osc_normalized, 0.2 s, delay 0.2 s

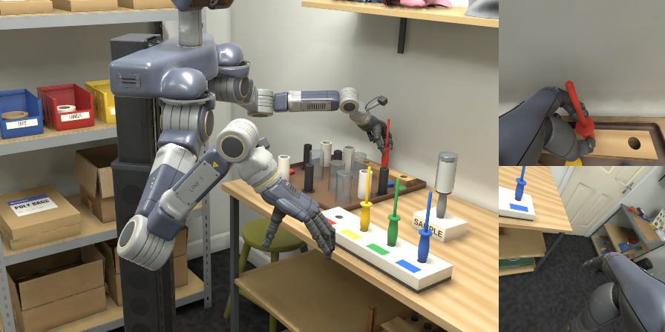R 363 -435 217, 0 0 -100, 100 0 0, 96, tips 15 -12 123, 21 106 124, 4 106 125, -13 107 122, -28 104 102. L 568 555 109, 39 -16 -90, -38 -93 0, 32, tips 15 -23 125, 23 -71 126, 6 -70 125, -10 -40 66, -21 -39 60. Base. Camera 454 -1413 731, -18 92 -34, 98 19 1

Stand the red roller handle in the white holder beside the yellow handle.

[0.000, 0.000, 0.000, 0.000, 0.000, 0.000, -1.00, 0.000, 0.000, 0.000, 0.000, 0.000, 0.000, 0.000, 0.000, 0.000, 0.000, 0.000, 0.000, 0.000, 0.000, 0.000, 0.001, 0.002, -0.045, 0.000, 0.000, 0.000, 0.66, 0.001, -0.026, 0.000, 0.000, 0.022, 0.000, 0.000, 0.021, 0.000, 0.000, 0.000, 0.000, 0.000, 0.000, 0.000, 0.000, 0.000, 0.000]
